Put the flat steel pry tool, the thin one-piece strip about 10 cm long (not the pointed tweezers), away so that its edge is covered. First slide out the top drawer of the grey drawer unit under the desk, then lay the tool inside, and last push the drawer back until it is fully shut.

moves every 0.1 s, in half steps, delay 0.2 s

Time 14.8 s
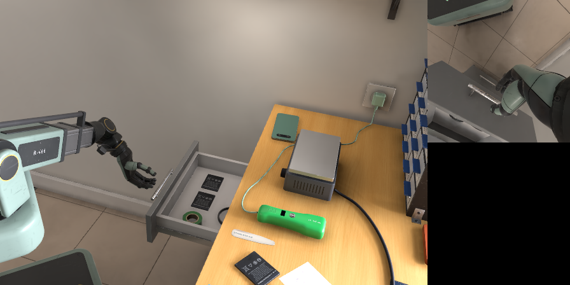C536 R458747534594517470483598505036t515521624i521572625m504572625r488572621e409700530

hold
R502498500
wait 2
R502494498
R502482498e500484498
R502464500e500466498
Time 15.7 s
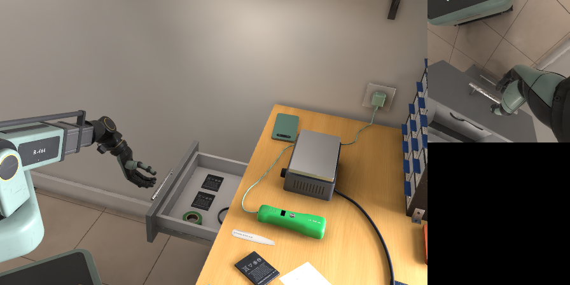C536 R458744534594517470483598505036t515521624i521572625m504572625r488572621e409697530

R500440500e500442498
R502444500e500444500
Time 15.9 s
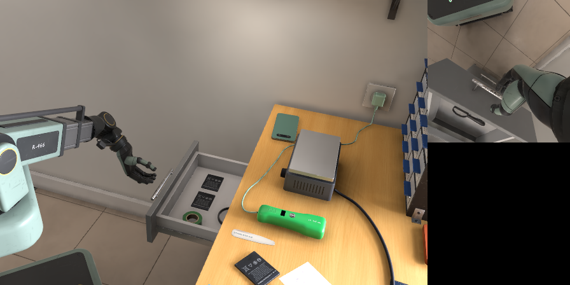C536 R458737534594517470483598505036t515521624i521572625m504572625r488572621e409692530

R502448500e500448500
R502456498e500454498
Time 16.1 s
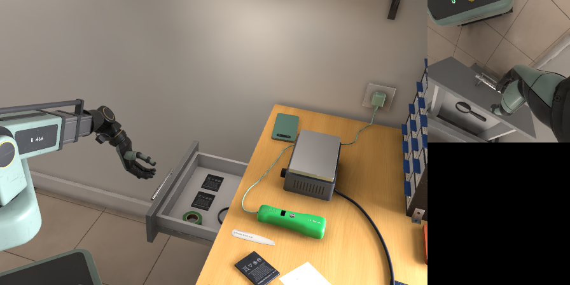C536 R458733534594517470483598505036t515521624i521572625m504572625r488572621e409687530

R500472498
hold
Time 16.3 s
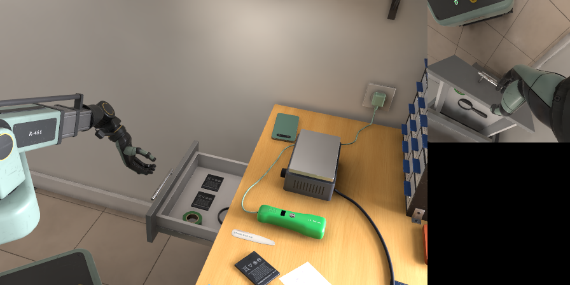C536 R458729534594517470483598505036t515521624i521572625m504572625r488572621e409683530

hold
R502498500
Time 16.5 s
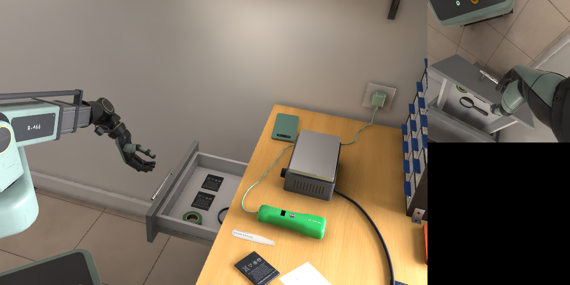C536 R458728534594517470483598505036t515521624i521572625m504572625r488572621e409681530

hold
R502498500
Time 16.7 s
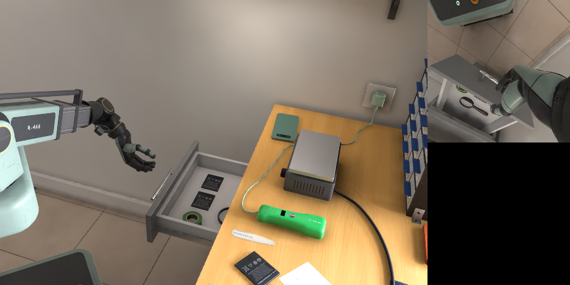C536 R458728534594517470483598505036t515521624i521572625m504572625r488572621e409681530

hold
Rt500498500i499504501m500498499
Rt500489502i498514503m501485490r500491496
Rt500477501i496524501m501475474r501477482
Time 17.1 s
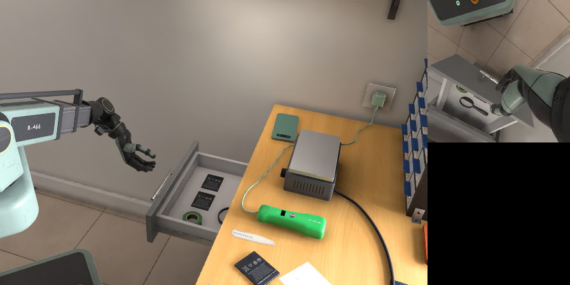C536 R458728534594517470483598505036t515521624i521573625m504572625r488572621e409681530

Rt500471499i495527498m502477462r502470462
Rt500478497i496519496m501487466r502479452
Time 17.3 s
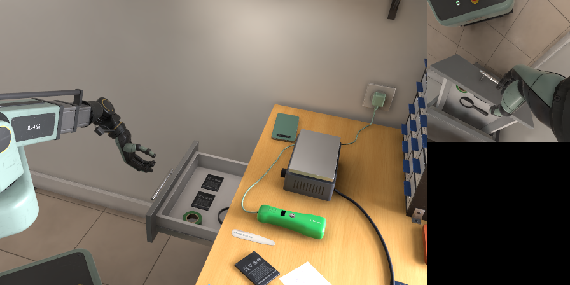C536 R458728534594517470483598505051t515505626i518591627m505551606r489554609e409681530

Rm501496481r501491469
Rm501498492
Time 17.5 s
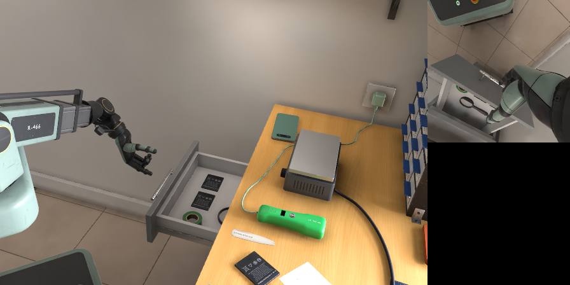C536 R458728534594517470483598505066t515492624i516603625m506545586r490541583e409681530

Rt501498500m500499494r500500495
Rt500505501i500499500m500500495r500501496
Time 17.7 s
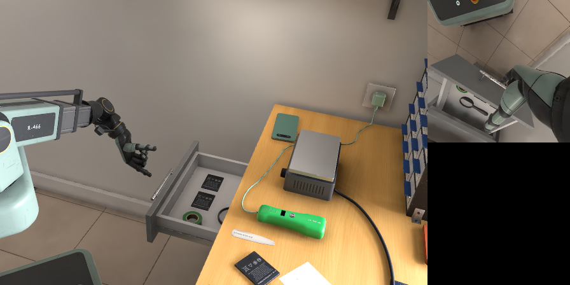C536 R458728534594517470483598505071t515489623i515606624m506543579r490539570e409681530

R502492492504504502500t500509501i500496501
R503482482510510505500t500512501i500493501
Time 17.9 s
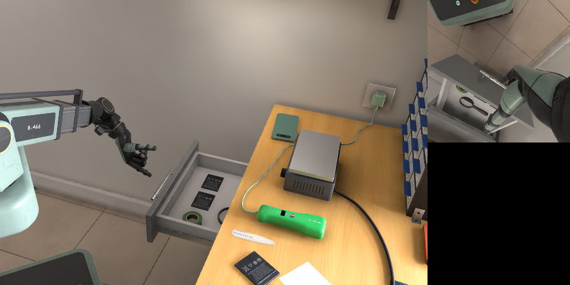C536 R458728534594517470483598505071t515488623i515605624m506543575r490540567e409681530

R504470468519518511500t501511500i500491501
R508462458525524515500i500490501
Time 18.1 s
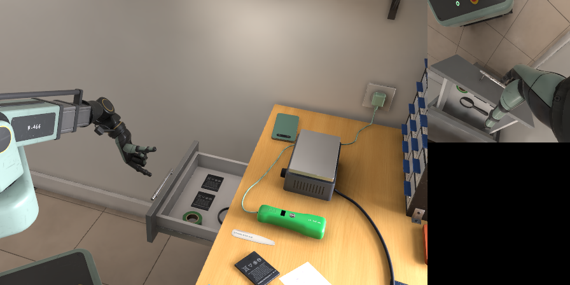C536 R458726532592520467482598509059t515498624i515600625m506543575r490540566e409680529

R513458449529528519500t500503499i500490497
R519454447529530519500t500500497i500489491
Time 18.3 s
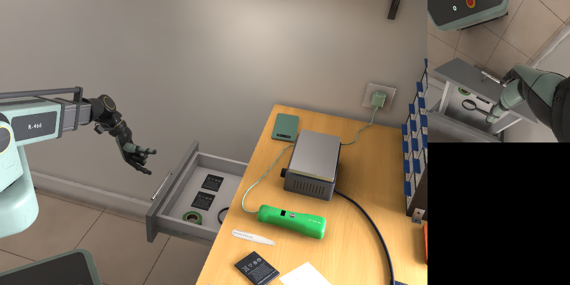C536 R459724529590525464479597516051t516504626i515595625m506543575r490540566e411675525

R525454445529530519500t500504494i500490486
R531452442529530519500t500509487i501491486
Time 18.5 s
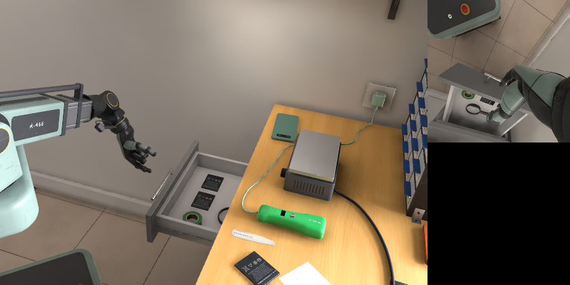C536 R460721524585534458476593527046t515504624i515586622m506543575r490540566e415669520

R537452438529530517500t500511484i501491491
R543450436529530517500t500509488i501491496
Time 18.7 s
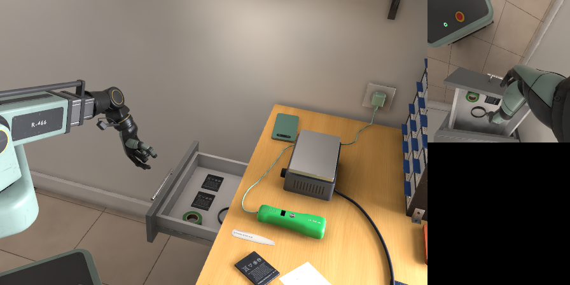C536 R462717519578542454474589537038t516509619i516580611m506543575r490540566e419663514

R549450431529530517500t501509494i500497499
R554448429529530517500t500503498i500497500
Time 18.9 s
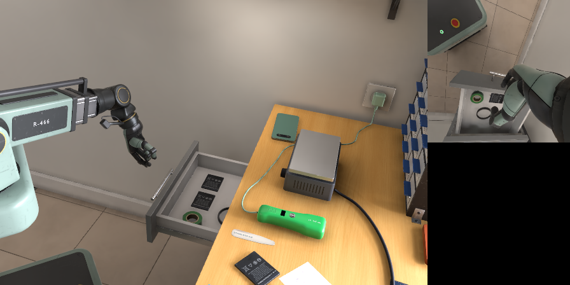C536 R466712512570552451473582550026t516517608i517573608m506543575r490540566e424658508

R558448423529530517500t500504499i500498500
R562446417529530517500t500503500
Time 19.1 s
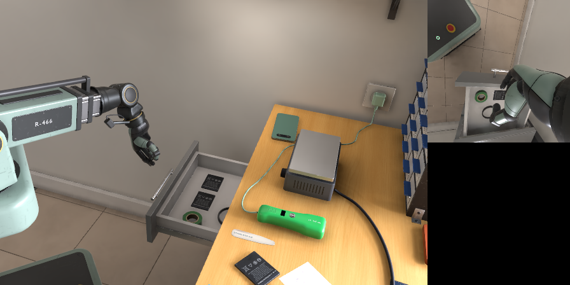C536 R469709507564558450474578557023t516520607i517573607m506543575r490540566e430652500

R567446408529528519500t501503500
R569446404527528517500t501502499i501496499m500500499r500500499
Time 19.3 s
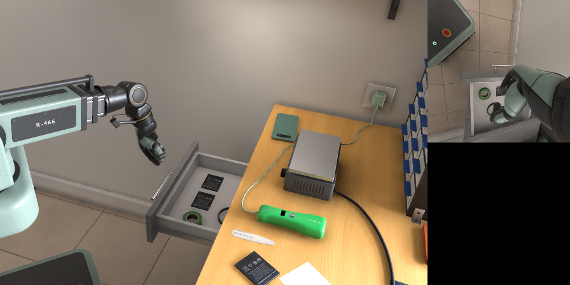C536 R473705500557566451476571567021t516521606i517571608m506543575r490540566e436648492

R571446400527528517500t500499500i500500501m500500499r501500500
R569446396527530517500t500501500i500501500m500501500r501500500
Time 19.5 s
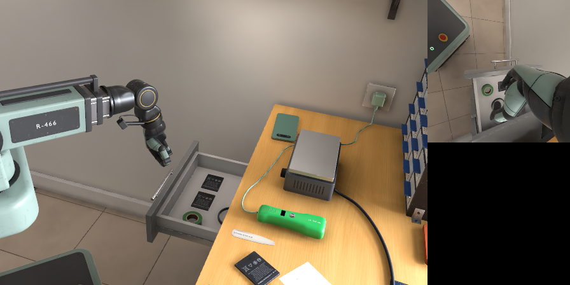C536 R479700492549573453478563575019t517523606i517570607m506543574r490540566e443643483

R569446392527530517500m500500501r500500501
R566448390527530517500t500501500r499500500
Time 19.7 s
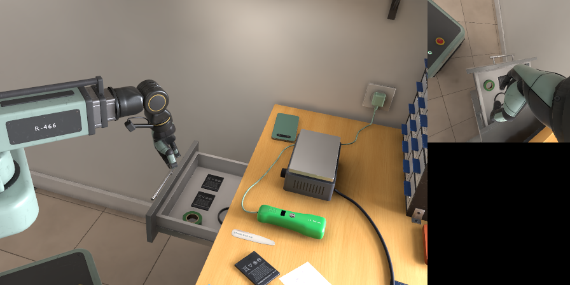C536 R484696483541580456482555582019t517523606i517570608m506544574r491540566e449639474

R564448391525528517500
R564448391525528517500
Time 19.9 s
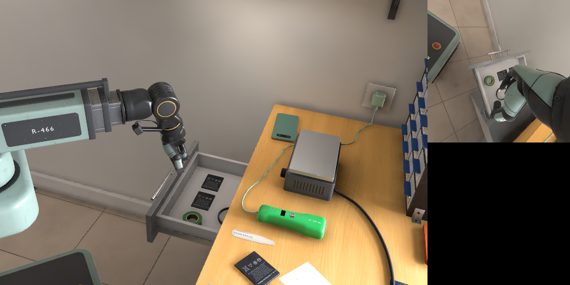C536 R491690471531587461488544589018t517524606i517571607m506544575r490540566e456635464

R564448391525528517500
R566450390527530517500
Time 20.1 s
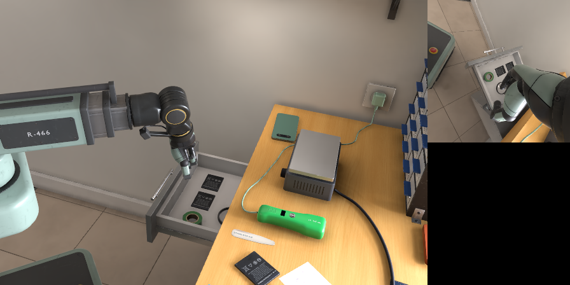C536 R496686461523591466494536593018t517524606i517571607m506543575r490540566e463632453

R572456392527530517500
R579464394527530519500
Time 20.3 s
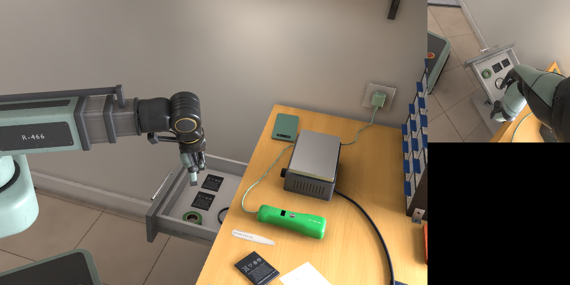C536 R499682454518594471499530595018t517524606i517571607m506543575r490540566e470628443

R585480399527530519500
R587494403527530519500
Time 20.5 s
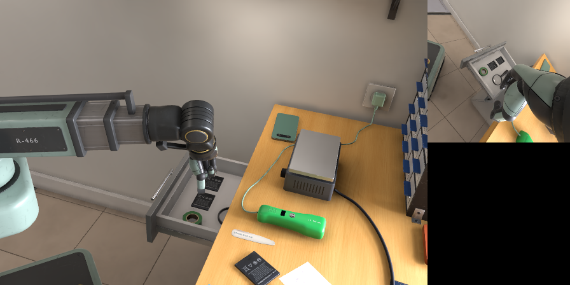C536 R505679445511597478506522597018t517524606i517571607m506543575r490540566e478626431

R592514411527530519500
R592528417527528517500
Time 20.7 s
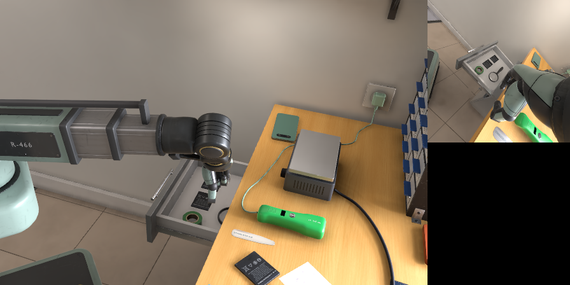C536 R514678435502599488516512598018t517524606i517571607m506543575r490540566e486627421

R581538432523524515500
R563536449519520511500
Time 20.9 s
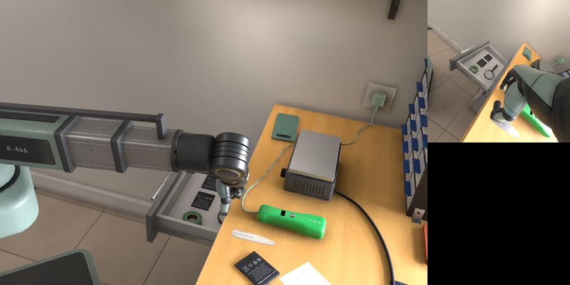C536 R522681427496600497524504597018t517524606i517571607m506543575r490540566e495630410

R539526472510512507500
R519512487
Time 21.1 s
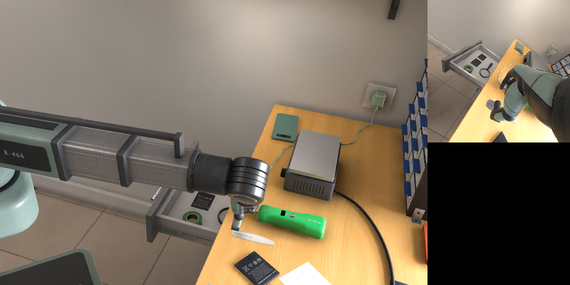C536 R527684423493600503529500596018t517524606i517571607m506543575r490540566e501634403

hold
hold
